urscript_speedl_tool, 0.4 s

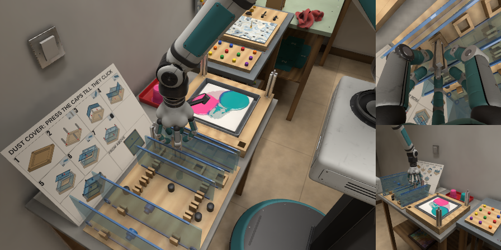R -36 646 549, 0 100 0, -47 0 -88, 41, tips 0 -28 146, 27 -9 147, 17 24 146, -16 22 147, -28 -9 146. Base. Camera 777, 0 73 68, 100 0 0

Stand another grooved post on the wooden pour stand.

speedl(in_tool([0.001, -0.001, 0.004, 0.00, 0.00, 0.00]), a=5)
rq_move(212)
set_thumb([0.000, 0.013, 0.000])
set_index([-0.015, 0.003, 0.000])
set_middle([-0.009, -0.014, 0.000])
set_ring([0.008, -0.014, 0.000])
set_little([0.013, 0.006, 0.000])
set_base([0.000, 0.000, 0.000])
